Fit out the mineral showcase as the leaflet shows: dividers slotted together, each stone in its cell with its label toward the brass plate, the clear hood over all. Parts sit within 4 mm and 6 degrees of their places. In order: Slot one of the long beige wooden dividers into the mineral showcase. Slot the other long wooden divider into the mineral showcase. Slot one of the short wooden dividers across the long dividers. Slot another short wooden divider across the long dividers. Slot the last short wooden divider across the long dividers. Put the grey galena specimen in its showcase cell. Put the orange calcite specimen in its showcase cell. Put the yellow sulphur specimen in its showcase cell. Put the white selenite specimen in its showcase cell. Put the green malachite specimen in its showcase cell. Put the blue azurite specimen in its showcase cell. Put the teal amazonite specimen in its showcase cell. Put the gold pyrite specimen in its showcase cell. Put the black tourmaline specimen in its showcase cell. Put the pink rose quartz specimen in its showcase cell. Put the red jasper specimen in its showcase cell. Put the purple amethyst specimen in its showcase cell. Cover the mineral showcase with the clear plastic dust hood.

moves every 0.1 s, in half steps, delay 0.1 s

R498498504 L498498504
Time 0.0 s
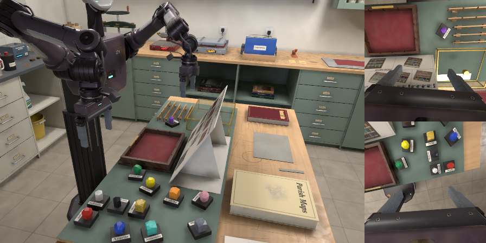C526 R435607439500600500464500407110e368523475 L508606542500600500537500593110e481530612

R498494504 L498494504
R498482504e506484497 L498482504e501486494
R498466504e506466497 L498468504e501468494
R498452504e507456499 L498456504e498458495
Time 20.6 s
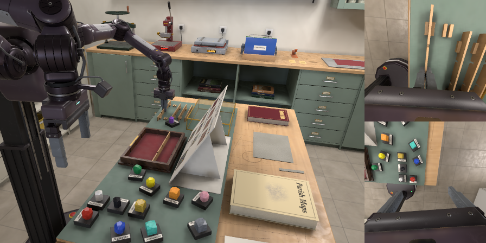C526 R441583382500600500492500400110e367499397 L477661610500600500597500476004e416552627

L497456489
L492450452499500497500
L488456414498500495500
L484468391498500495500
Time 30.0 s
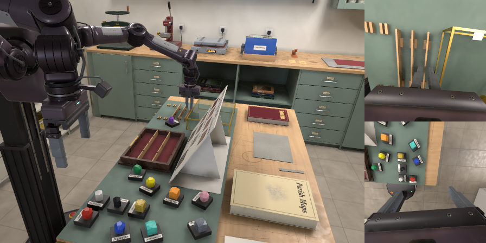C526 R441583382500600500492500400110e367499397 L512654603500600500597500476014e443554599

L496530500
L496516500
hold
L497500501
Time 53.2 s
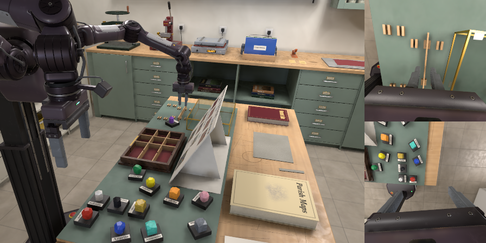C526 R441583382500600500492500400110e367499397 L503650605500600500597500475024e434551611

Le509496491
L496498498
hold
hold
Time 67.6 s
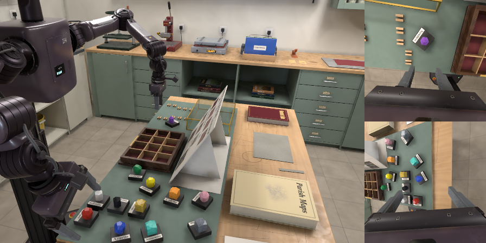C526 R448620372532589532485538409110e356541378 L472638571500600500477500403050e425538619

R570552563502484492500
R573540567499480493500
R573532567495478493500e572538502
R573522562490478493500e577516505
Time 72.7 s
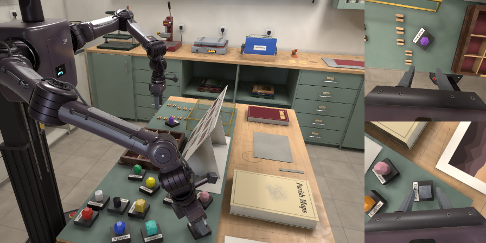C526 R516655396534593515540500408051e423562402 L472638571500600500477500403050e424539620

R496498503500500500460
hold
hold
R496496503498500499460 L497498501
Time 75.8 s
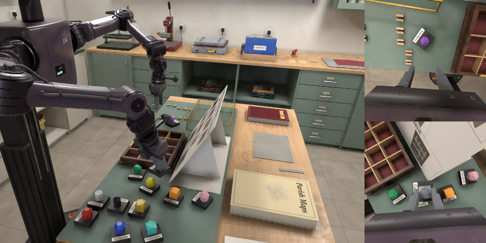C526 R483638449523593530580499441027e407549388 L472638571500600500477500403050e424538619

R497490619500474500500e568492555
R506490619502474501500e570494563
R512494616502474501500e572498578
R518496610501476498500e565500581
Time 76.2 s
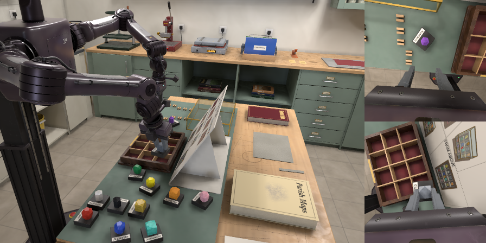C526 R484636476515593534591500459027e421548399 L472638572500600500477500403050e424538619

R517508591501478498500
R514522567501482498500
R508526536501488498500
R500524512500494500500
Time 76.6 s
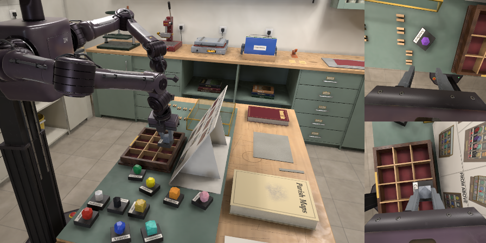C526 R487640495510593536596500473027e433549415 L472638572500600500477500403050e424538619

R496516498
hold
hold
hold
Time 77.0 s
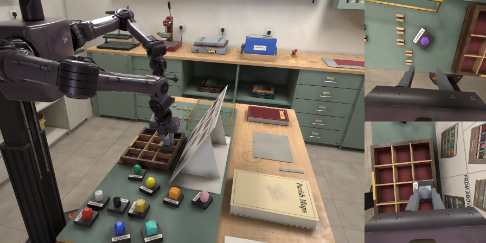C526 R487643495510593536597500475027e434551418 L472638571500600500477500403050e424538619

hold
hold
hold
R498498495
hold
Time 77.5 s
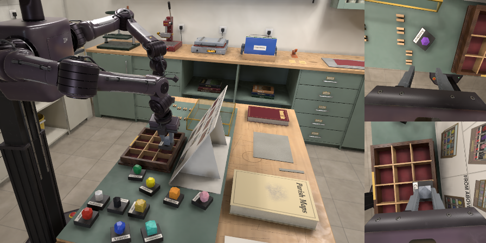C526 R488643496510593536597500475027e434551418 L472638572500600500477500403050e424538619

hold
R498498499
hold
R496504498501500498500
R496512498
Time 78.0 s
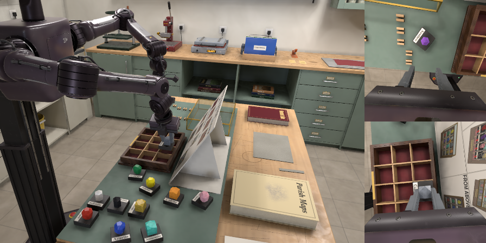C526 R488643495510593536597500475027e434551417 L472638572500600500477500403050e424538619

R496520498499500497500
R498526499
R498528499
R498526499
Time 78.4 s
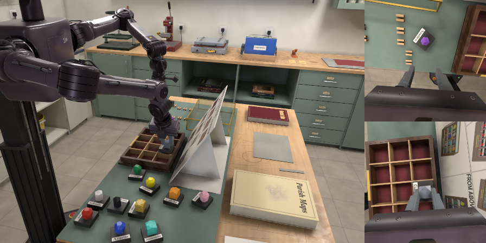C526 R488647495511593536597498475027e434554418 L472638572500600500477500403050e424538619

R496522498
R497512496
R496504498
R496500498
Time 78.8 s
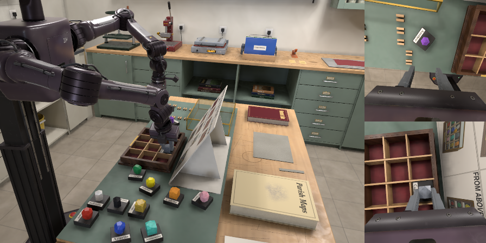C526 R488652495511593536597498475027e434557419 L472638572500600500477500403050e424538619

hold
hold
R496500498500500500510
R496500498500500500505
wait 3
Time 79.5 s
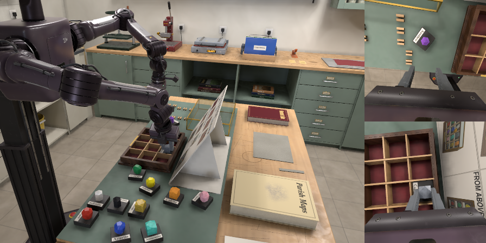C526 R488652495511593536597498475029e434557419 L472638572500600500477500403050e424538619

hold
R498488495
R495468488
R489456462497500501518e493468476
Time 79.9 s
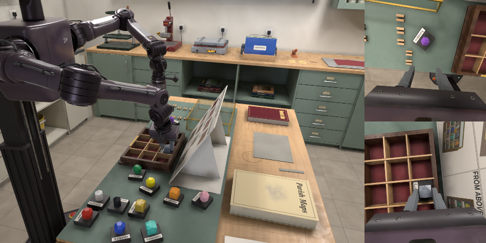C526 R488651494511593536597498475032e434556418 L472638572500600500477500403050e424538619

R485452423489504503500
R480464394483508507500
R482486379480508507500
R486502372480506507500e476480469
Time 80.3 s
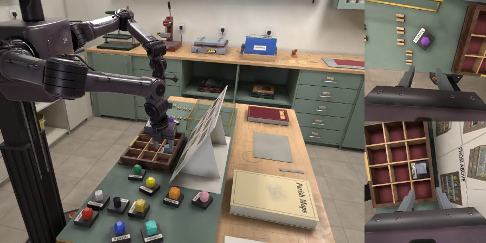C526 R485642476509596527596499471050e429549410 L472638572500600500477500403050e424538620

R496506370480506507500e479482472
R508506372480508507500e489490487
R521508377480508507500e503492504
R532508395483508507500e515494519
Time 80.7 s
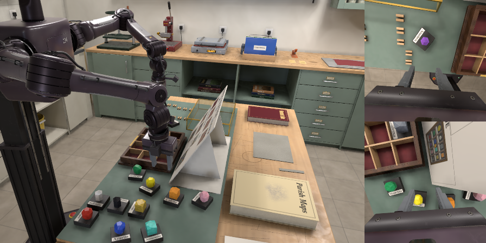C526 R485644448505599512594499466050e424545403 L472638571500600500477500403050e424538619

R542506418485506506500
R540504444488504505500
R532502467491502504500
R518502484495502502500
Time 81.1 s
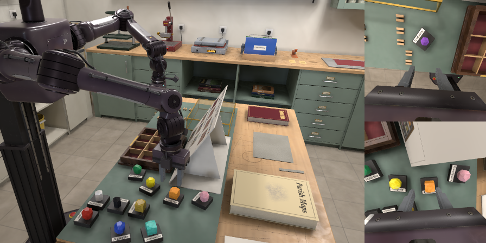C526 R495646431501600502593500462050e428545408 L473638571500600500477500403050e424538620

hold
R496498498
hold
hold
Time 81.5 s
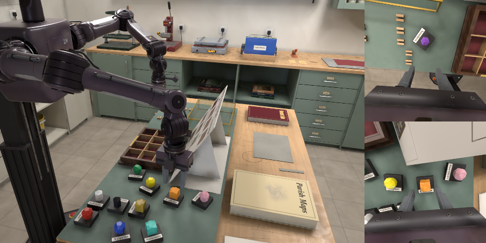C526 R496646430500600500592500462050e430545411 L472638572500600500477500403050e424538620

R499520502
R499540502
R497546501
R497540501
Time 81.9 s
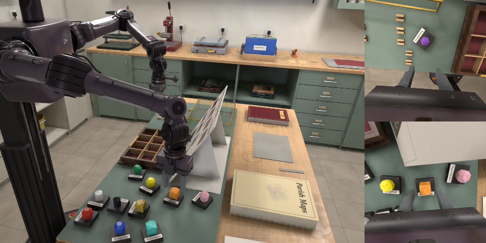C526 R497652430500600500592500462050e431548412 L472638572500600500477500403050e424538620

R498528499
R496516500500500500500
hold
hold
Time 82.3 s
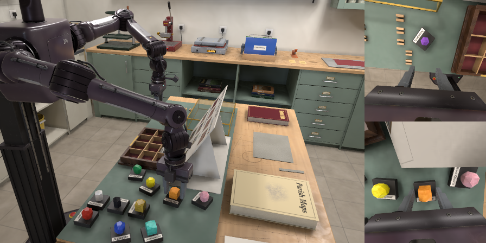C526 R496658430500600500592500462050e432552413 L472638571500600500477500403050e424538620

R498498499500500500460
R498498499500500500460
R497500501500500500460
hold
R496498500500500500460
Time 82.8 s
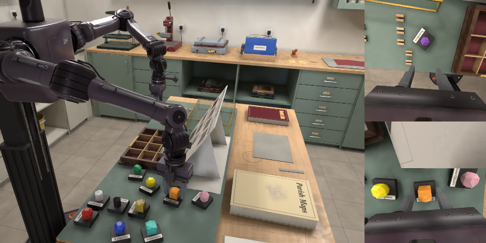C526 R497658430500600500592500462047e432552414 L472638572500600500477500403050e424538620

R496498498500500500468
hold
hold
hold
hold
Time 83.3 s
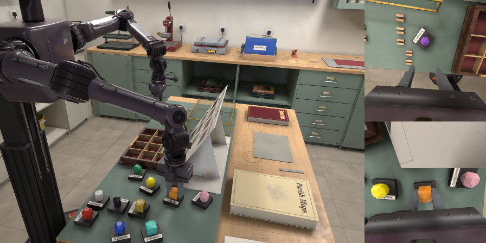C526 R497658430500600500592500462028e432552414 L472638572500600500477500403050e424538620

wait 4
R495498502
hold
hold
hold
R497482501500504500500
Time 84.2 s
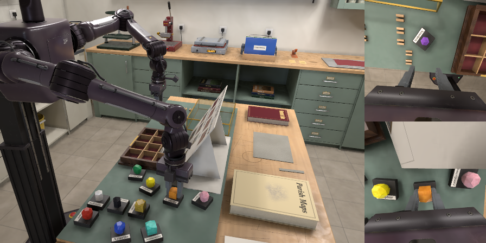C526 R496658431500600500592500462028e432552414 L472638572500600500477500403050e424538620

R495464502500512500500
R487450507500534500500
R476442514500556500500e487480482
R463442523500568500500e483480477
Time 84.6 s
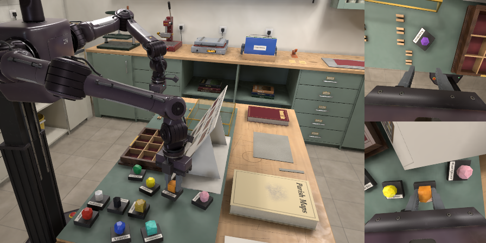C526 R495649432500600500583500445028e430549411 L472638572500600500477500403050e424538620

R454448530500572500500e480488473
R451454532500572500500e482480479
R453462532500568500500e485478485
R457478529502558501500e492488493
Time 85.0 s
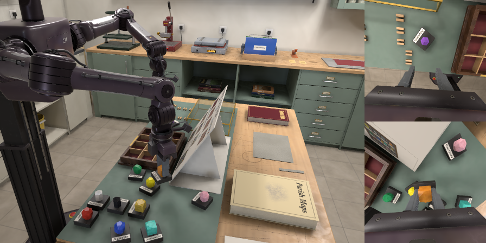C526 R485638438501600500543499409028e425544404 L472638571500600500477500403050e424538620

R464496524502546501500e496490498
R479508514500532500500e503496504
R491510504500520500500
R496508500501510503500
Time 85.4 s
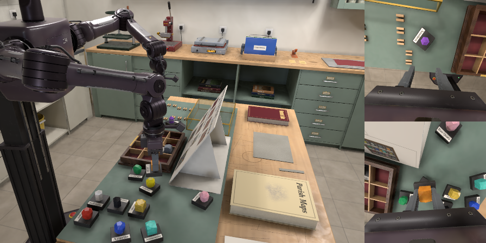C526 R479638443501600500512500401028e423542402 L472638572500600500477500403050e424538620

hold
R497498501
hold
hold
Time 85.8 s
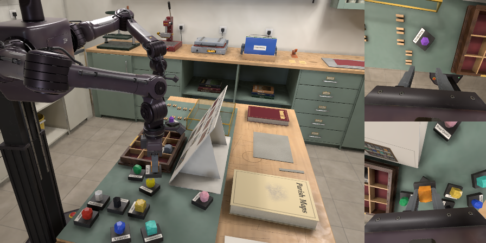C526 R479639443500600500510500400028e423543402 L472638571500600500477500403050e424538619

B500505497
B499514491
B499524485
R498496508498500499500 B499533480
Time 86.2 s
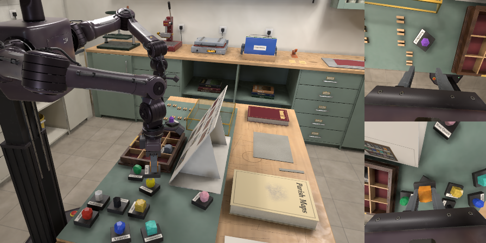C526 R478639443500600501508501400028e422543404 L474638572500600501475501403050e426538621

B498541475
B498547471
B499552467
B499555465
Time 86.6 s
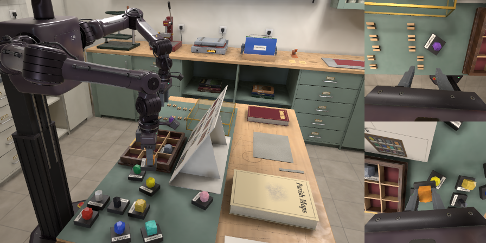C526 R474639454500600500500500400028e415543417 L480638582500600500467500405050e435538633

B498558464
B498558464
B499557464
B499554466
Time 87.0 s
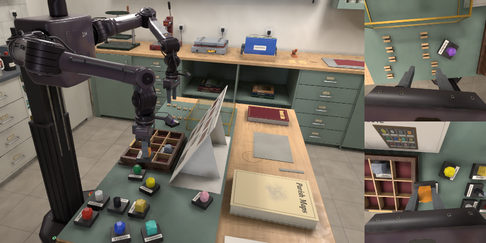C526 R469639466500600500488500401028e406543436 L489638593500600500457500410050e451538649

B499550469
B499544473
B499536477
B499528482
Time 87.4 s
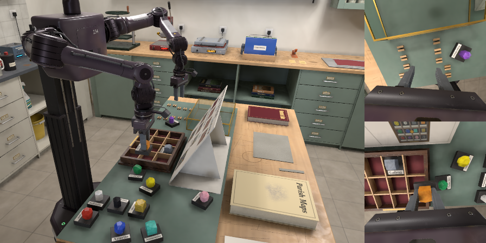C526 R466639478500600500479500402028e401543454 L499638602500600500449500414050e466538661

B499519488
B499509494
hold
hold
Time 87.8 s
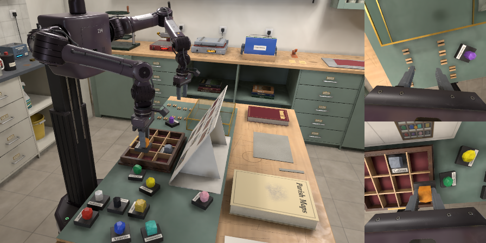C526 R465639481500600500476500403028e399543461 L502638605500600500446500416050e472538665

hold
hold
hold
hold
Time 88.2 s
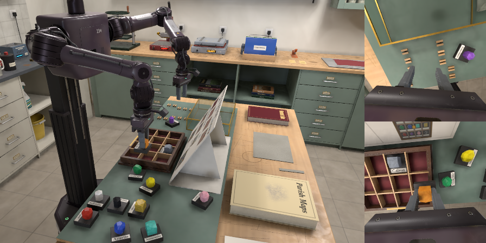C526 R465639480500600500476500403028e399543461 L501638604500600500446500416050e472538665

hold
hold
R498500499
R510502499
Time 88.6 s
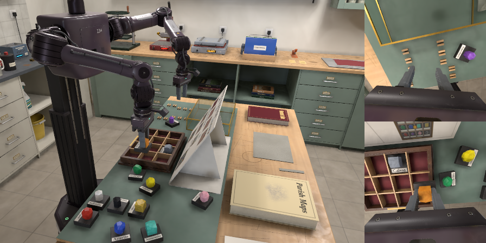C526 R465639481500600500476500403028e399543461 L501638604500600500446500416050e472538665

R525506500
R546514500
R560520498
R558518498
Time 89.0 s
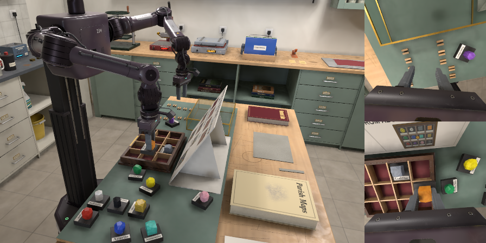C526 R473642480499600500476500403028e404544464 L501638604500600500446500416050e472538665

R548514499
R532508499499500497500
R517504498
R505500498
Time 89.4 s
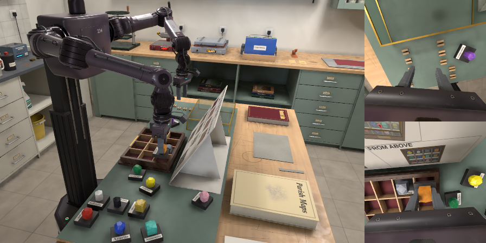C526 R483645480500600500476500403028e414548472 L501638604500600500446500416050e472538665

hold
hold
R498508499
R498518499503502499500
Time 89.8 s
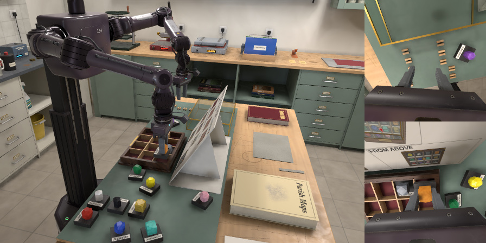C526 R484645480500600500476500403028e415548472 L501638604500600500446500416050e472538665

R496524500
R496528500
R497528501
R496524500
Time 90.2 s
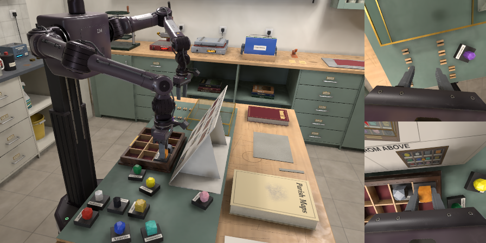C526 R484651480500600501476501403028e415551473 L501638604500600500446500416050e472538665

R497516501e512506511
R497508501
R497502501
hold
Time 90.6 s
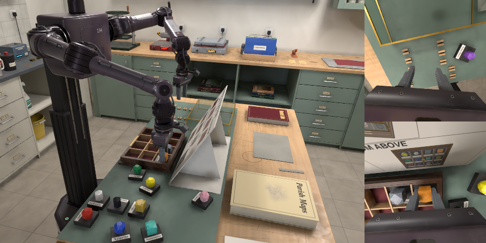C526 R484655480500600501475501403028e416553474 L501638604500600500446500416050e472538665

hold
R496502500500500500510
R496502500500500500506
hold
hold
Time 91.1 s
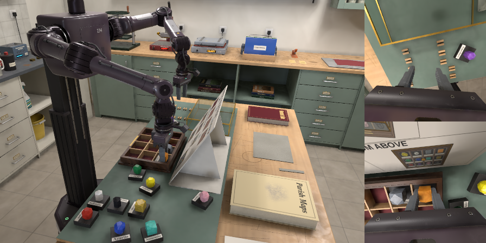C526 R484655480500600500476500403028e417553474 L501638604500600500446500416050e472538665

hold
hold
R497486501
R497466501
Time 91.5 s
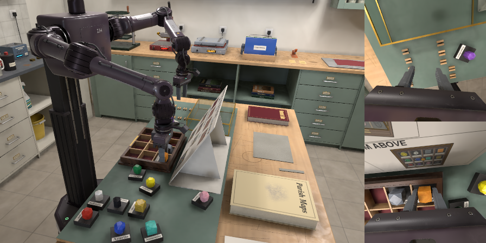C526 R484655480500600500476500403034e416553474 L501638604500600500446500416050e472538665

R495440497500488500517
R493414496500468500500
R477420483500450500500
R449454461500438500500
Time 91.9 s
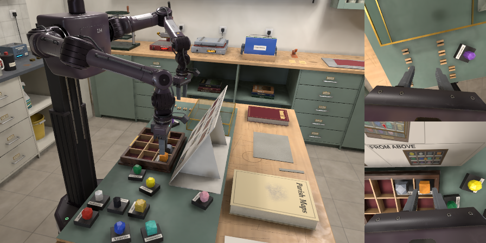C526 R484643479500600500487500401034e414546472 L501638604500600500446500416050e472538665

R436490438500432500500e455472469
R446516423502430501500e465490476
R466528416502428501500e484512487
R489530412500430500500e504528497
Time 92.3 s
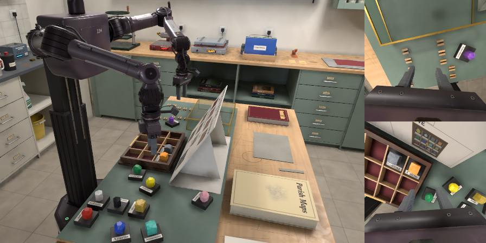C526 R473638467500600501537501407051e404539465 L501638604500600500446500416050e472538665

R502528417498436499500e519536508
R509522432498446499500e528534515
R511516451498458499500e531530519
R508508468498472499500e528522520
